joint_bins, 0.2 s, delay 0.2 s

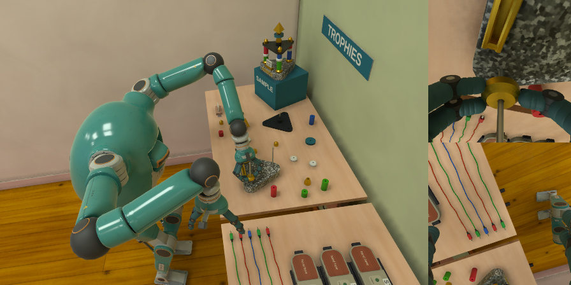R joints 113 99 -72 105 -69 101 42, 432 -382 306, 0 1 -100, -99 14 0, 126, tips 0 -75 146, 12 74 147, -12 74 147. L joints 126 43 -121 101 -80 24 104, 521 6 67, 19 -37 -91, 89 46 0, 29, tips 0 26 129, 12 -20 129, -12 -20 131. Torso joints 426. Base. Camera 560 -848 1056, -15 73 -66, 99 10 -11

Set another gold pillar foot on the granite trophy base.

128 128 128 128 128 128 128 255 128 128 128 128 128 128 128 128 128 127 127 128 127 127 127 129 29 128 128 128 128 128 128 128 128 128 128 128 128 128
